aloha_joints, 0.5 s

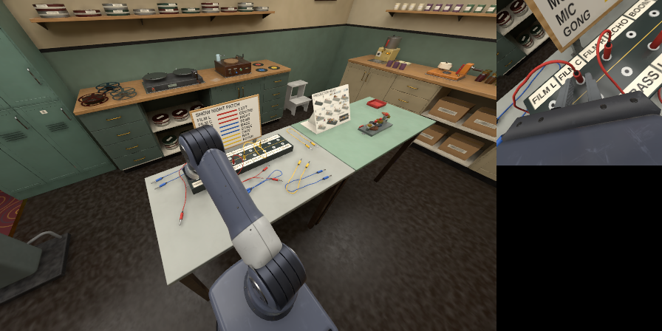R joints -7 62 76 -91 28 116, 715 -28 77, 65 -40 -64, -51 -86 2, 26. Torso joints 584. Base. Head -31 45. Camera 12 111 762, 60 -37 -71, -52 -85 0
[-0.119, 1.073, 1.324, -1.586, 0.495, 2.030, 0.23, 0.584, 0.000, 0.000, 0.000, -0.549, 0.787]

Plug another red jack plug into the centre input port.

[-0.230, 0.846, 1.478, -1.350, 0.644, 1.879, 0.28, 0.584, 0.000, 0.000, 0.000, -0.548, 0.788]
